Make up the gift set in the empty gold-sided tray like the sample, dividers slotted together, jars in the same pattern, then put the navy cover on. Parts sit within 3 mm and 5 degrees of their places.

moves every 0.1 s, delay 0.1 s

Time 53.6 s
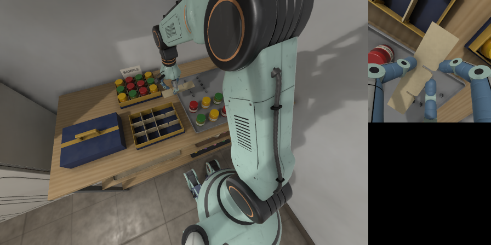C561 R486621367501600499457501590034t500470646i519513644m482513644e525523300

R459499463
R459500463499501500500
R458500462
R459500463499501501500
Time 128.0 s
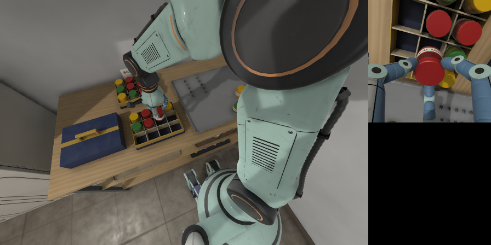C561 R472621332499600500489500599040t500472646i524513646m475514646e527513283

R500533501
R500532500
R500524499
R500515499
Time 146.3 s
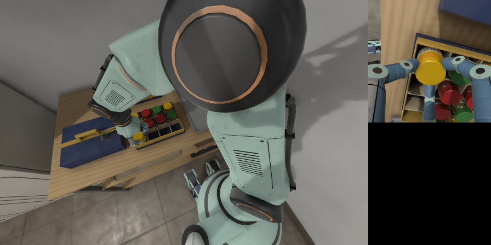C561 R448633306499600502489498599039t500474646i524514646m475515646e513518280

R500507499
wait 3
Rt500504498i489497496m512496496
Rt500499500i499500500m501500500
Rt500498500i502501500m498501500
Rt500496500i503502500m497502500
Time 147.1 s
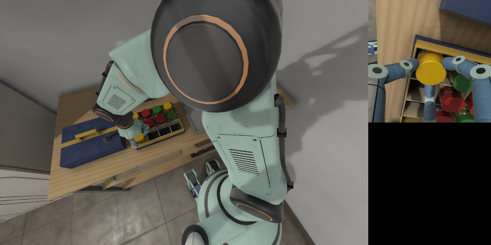C561 R448638306499600502489498599041t500474646i525515646m474515646e511519281

Rt500491500i506504500m494504500
Ri507504500m494503500
Rt500494501i504502500m497502500
Rm499500500
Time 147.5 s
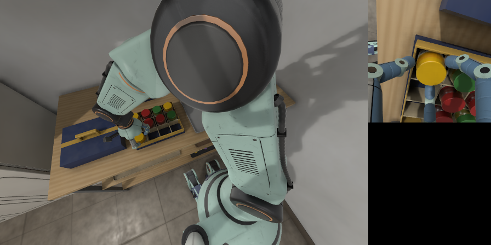C561 R448638306499600502489498599052t500467646i529518647m470518647e511519281

R501492501
R502478502
R512472507
R528477515
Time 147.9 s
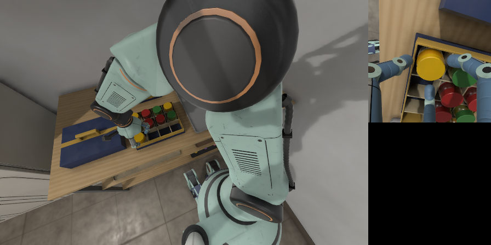C561 R449633307499600502489498599058t500464647i532519647m468519647e513518280

R540486522
R547494526
R548499526
R548500526
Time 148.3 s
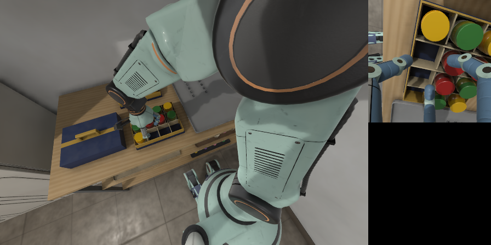C561 R464627315498600501489498599058t500464647i532519647m468519647e525512279

R549500526
R549500526
R548500526
R548500526500500499500
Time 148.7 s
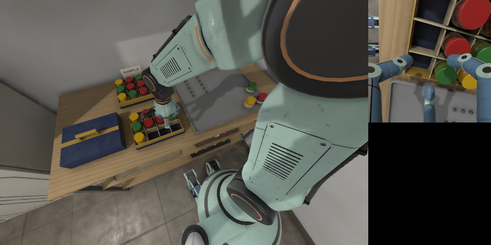C561 R486627326498600501489498599058t500464647i532519647m468519647e535510277

R548500526
R549501527
R548501527
R548500527
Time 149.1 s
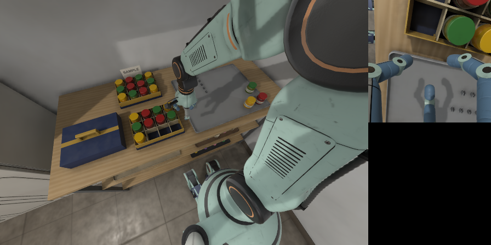C561 R507627337498600501489499599058t500464647i532519647m468519647e539509277

R549500527
R549500527500500499500
R549501527
R549501528
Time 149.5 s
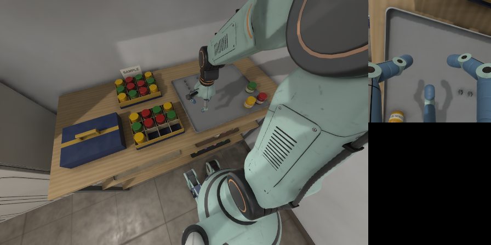C561 R528627348498600501489499599058t500464647i532519647m468519647e542510281

R549501528
R549500527499501499500
R549500527
R548501527
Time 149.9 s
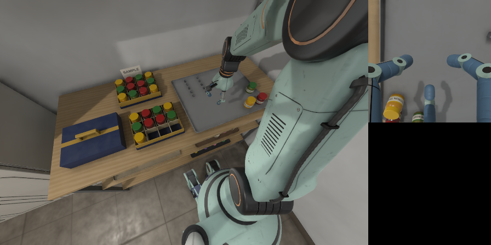C561 R550627359498600500490500599058t500464647i532519647m468519647e546513290

R549501527
R549501527
R548500527
R548500527
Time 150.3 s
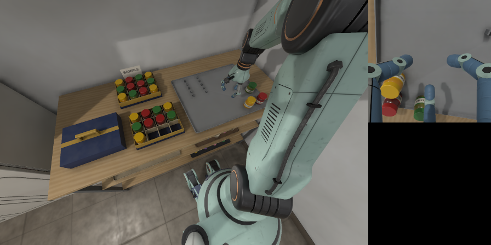C561 R568627369498600500490500599058t500464647i532519647m468519647e553518300

R549501527
R549501527500500499500
R547501525
R546501524
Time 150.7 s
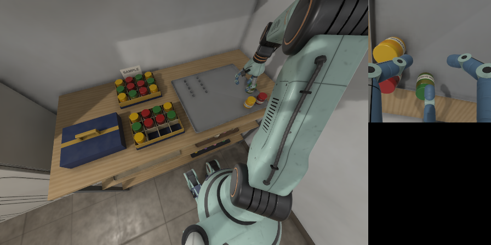C561 R592627382499600500490500599058t500464647i532519647m468519647e563526310

R537504520
R527510515
R516511510
R507506504
